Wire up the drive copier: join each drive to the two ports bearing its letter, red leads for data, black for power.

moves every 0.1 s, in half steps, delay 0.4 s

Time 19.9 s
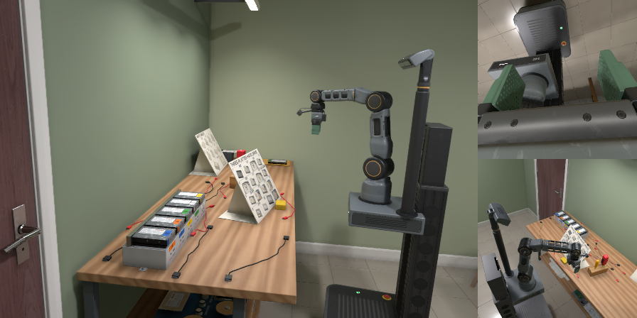C512 R610566746500600500526500597094e668519685

hold
R500496500
R500482500e500482500
R500466500e500464500
R500454500e500456500
R500448500e500458500
R500452500e500460500
R500460500e500460500
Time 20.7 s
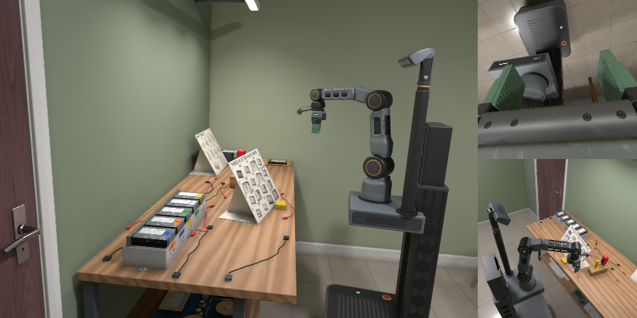C512 R610562746500600500526500597094e668515685

R500462500e500460500
R500460500e500460500
R500466500e500460500
R500478500e500464500
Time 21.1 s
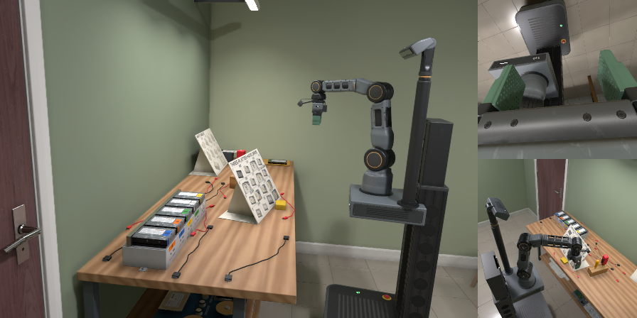C512 R610552746500600500526500597094e668506685

hold
hold
hold
hold
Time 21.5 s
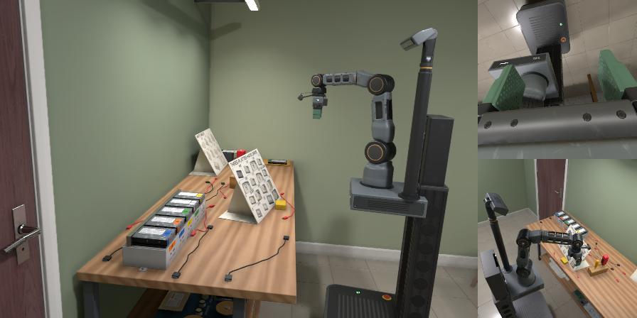C512 R610545746500600500526500597094e668497685

hold
B501500498
B505500491
B512500478
R498500502 B519499464
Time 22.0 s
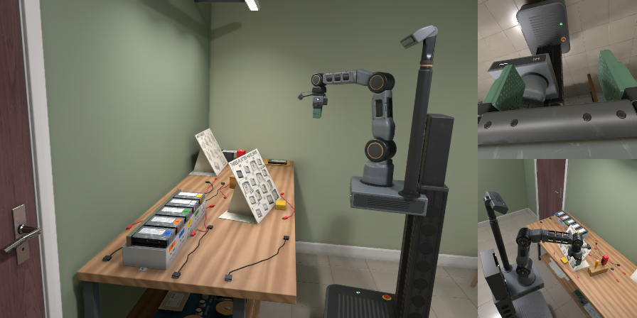C512 R610545746500600500526500597094e668497685

R498500504 B525499452
B530498444
B534498437
B537498431
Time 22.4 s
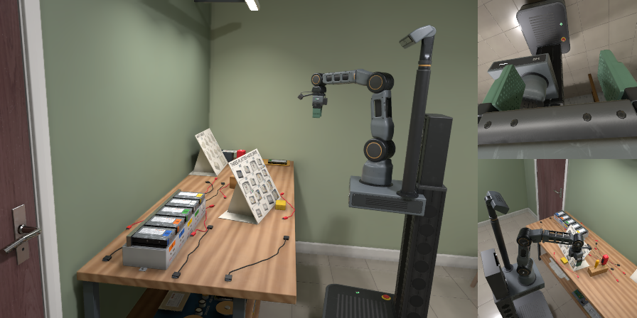C512 R610544750500600500530500595094e664497688

B540497428
R502500500 B541497425
B541497426
B539497430
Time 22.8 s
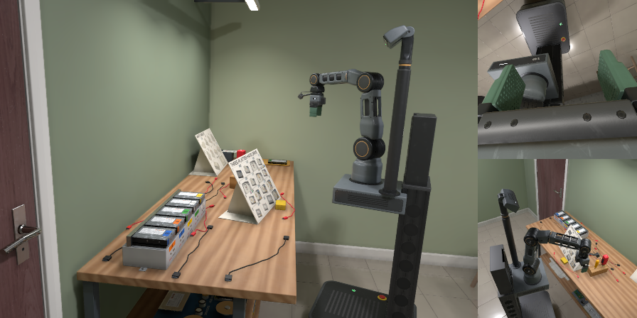C512 R611544769500600500547500588094e653497697

B537498434
B533498441
B527498450
B522499459
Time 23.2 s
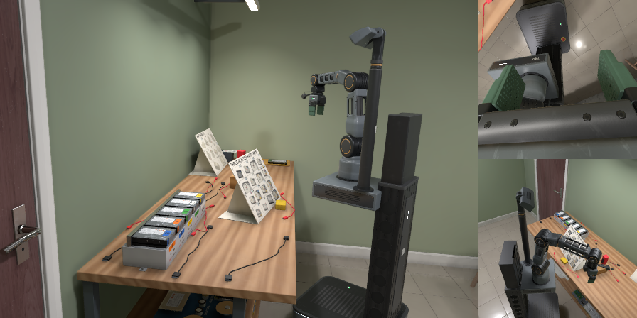C512 R618544790500600500566500575094e643497711

B516499473
R498500500 B509499484
hold
R500498498
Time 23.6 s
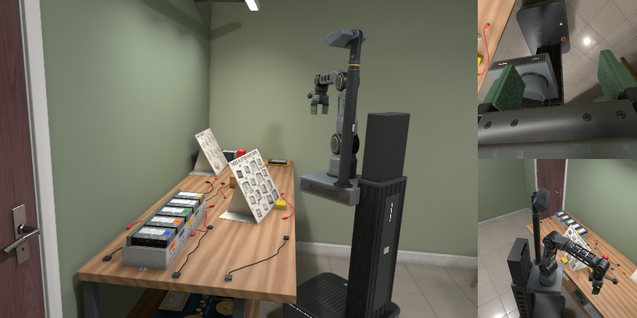C512 R627544806500600500578500563094e637497722

hold
hold
R500500500
hold
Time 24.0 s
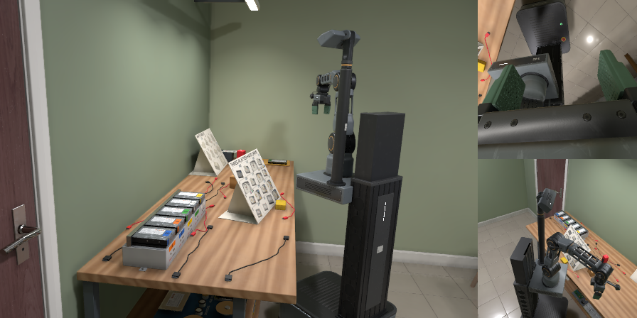C512 R629544809500600500580500560094e636497725

hold
hold
R493502491500500500460
R482506482500500500460
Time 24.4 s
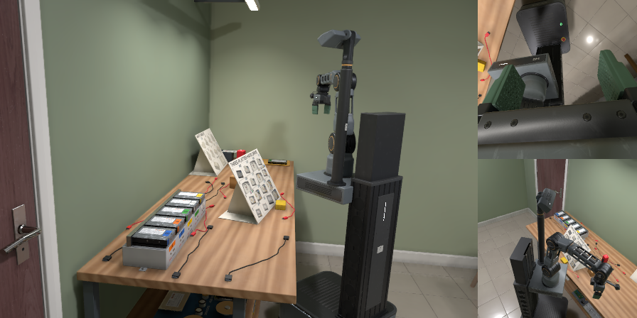C512 R629544809500600500580500560094e636497724

R466510464500504500460
R452512448500506498500
R435516432500510498460
R424522421502512498463
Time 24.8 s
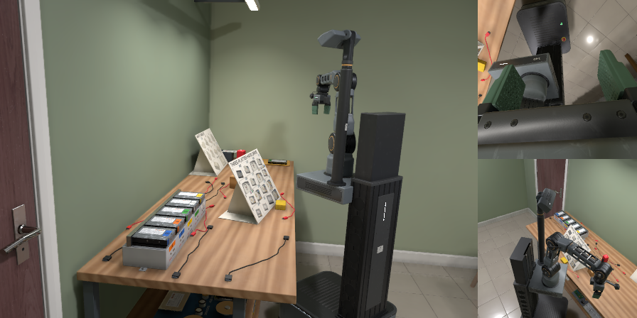C512 R627545807500600500580500560094e636497723

R419524416502514498500
R419522414500516498500
R419522414500518498500
R419524414500520498500
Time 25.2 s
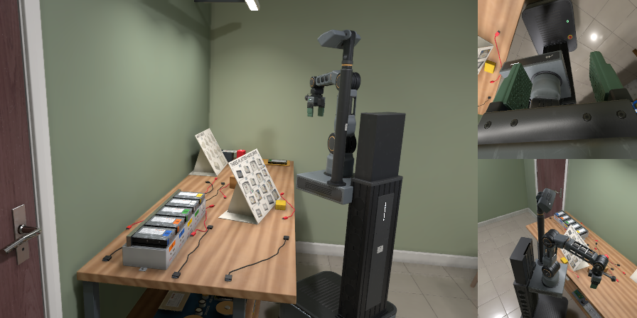C512 R613549793502600501584498554065e639497712

R419524414500522498500
R417524416500522498500
R417522416500522498500
R417522414500522498500
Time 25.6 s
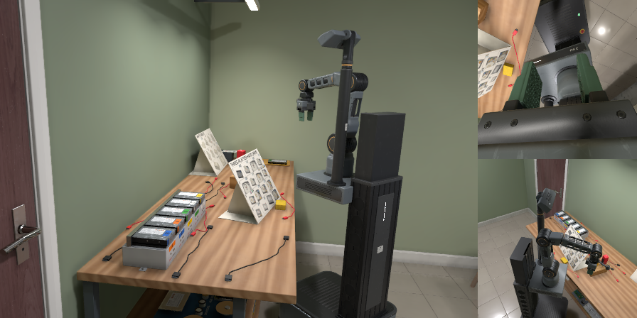C512 R596554774504600502591495542046e645497706

R417524412500524496500
R417524414498524496500
R417524414498524498500
R417524414498524498500
